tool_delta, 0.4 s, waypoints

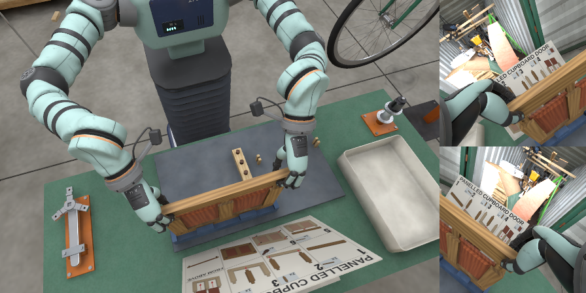R -118 526 123, 24 97 8, 32 0 -95, 15, tips 13 24 105, 17 52 105, 3 52 105. L 121 528 200, -24 97 -9, -32 1 95, 15, tips 13 -26 105, 18 -54 105, 4 -55 105. Base. Camera 832, -1 89 46, 100 2 0

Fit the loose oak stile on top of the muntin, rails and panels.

R500501502500500500485t501512497i500492497m500494497 L499500501500500500485t501488496i499507498m500505498 B500500500
